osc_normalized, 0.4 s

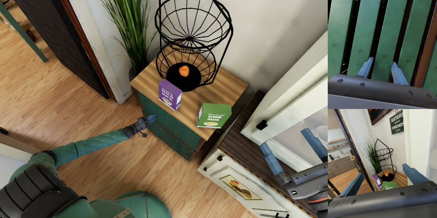R 573 -175 1256, 53 84 -7, 84 -53 -2, 110. L 646 356 484, 96 -29 0, 0 0 -100, 50. Camera 278 -24 1731, 33 27 -91, 63 -78 0

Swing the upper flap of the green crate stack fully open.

[0.000, -0.001, 0.000, 0.000, 0.000, 0.000, -1.00, 0.014, -0.003, 0.002, -0.001, 0.001, 0.007, 0.09]
